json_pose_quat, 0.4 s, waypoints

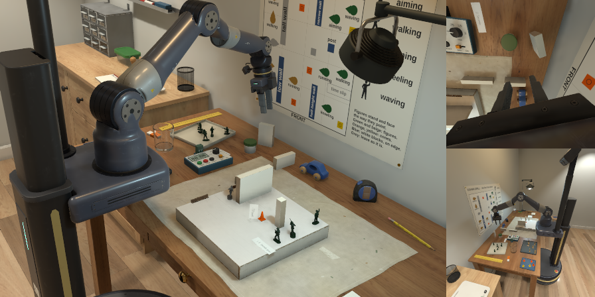R 684 93 187, 6 -18 -98, 93 36 0, 37. Base. Camera -451 -1126 861, 54 71 -45, 80 -60 2
{"arm": {"position": [0.684, 0.093, 0.187], "rotation": [0.077, 0.565, 0.820, -0.055], "gripper": 0.037}, "base": [0.000, 0.000, 0.000]}

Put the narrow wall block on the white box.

{"arm": {"position": [0.732, 0.157, 0.157], "rotation": [0.089, 0.539, 0.835, -0.060]}}
